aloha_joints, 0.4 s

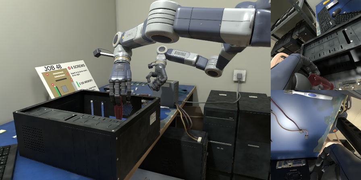R joints 73 58 -61 69 96 -104 132, 480 -353 171, 50 83 -24, -52 6 -85, 8, tips 18 31 106, 18 63 108, 7 44 74, -10 40 66, -21 39 59. L joints -15 94 -110 37 87 -112 143, 552 21 190, -1 0 -100, 10 -100 0, 22, tips 15 -30 124, 22 -65 125, 4 -68 125, -12 -59 120, -28 -65 109. Torso joints 663. Base. Camera 341 743 411, 19 -95 -24, -98 -19 -2
[-0.268, 1.640, -1.919, 0.651, 1.527, -1.955, 2.504, 0.23, 0.015, -0.030, 0.124, 0.022, -0.065, 0.125, 0.004, -0.068, 0.125, -0.012, -0.059, 0.120, -0.028, -0.065, 0.109, 1.270, 1.019, -1.070, 1.197, 1.672, -1.820, 2.298, 0.08, 0.018, 0.031, 0.106, 0.018, 0.063, 0.108, 0.007, 0.044, 0.074, -0.010, 0.040, 0.066, -0.021, 0.039, 0.059, 0.663, 0.000, 0.000, 0.000]

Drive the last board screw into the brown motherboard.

[-0.275, 1.646, -1.949, 0.642, 1.553, -1.944, 2.500, 0.07, 0.019, -0.067, 0.106, 0.020, -0.047, 0.118, 0.005, -0.049, 0.116, -0.012, -0.058, 0.120, -0.028, -0.066, 0.109, 1.270, 1.020, -1.070, 1.197, 1.672, -1.821, 2.299, 0.09, 0.018, 0.031, 0.106, 0.018, 0.063, 0.108, 0.007, 0.044, 0.074, -0.010, 0.040, 0.066, -0.021, 0.039, 0.059, 0.662, 0.000, 0.000, 0.000]
